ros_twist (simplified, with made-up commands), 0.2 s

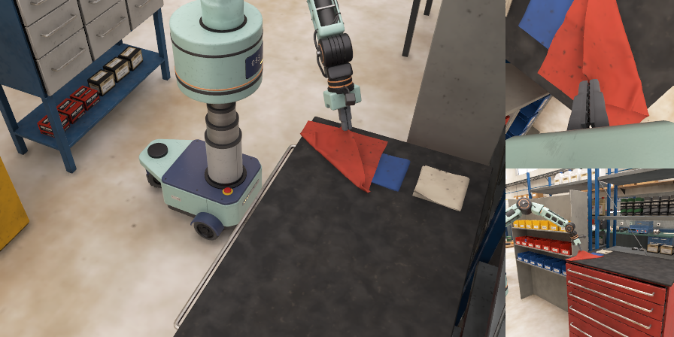R 648 -434 1060, 33 -24 -91, -67 -74 -5, 2. Camera 917 -1555 2025, -32 64 -70, 90 44 -1

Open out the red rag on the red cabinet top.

twist: {linear: {x: -0.063, y: -0.096, z: 0.103}, angular: {x: 0.31, y: -0.30, z: 0.54}}
gripper: {position: 0.000}
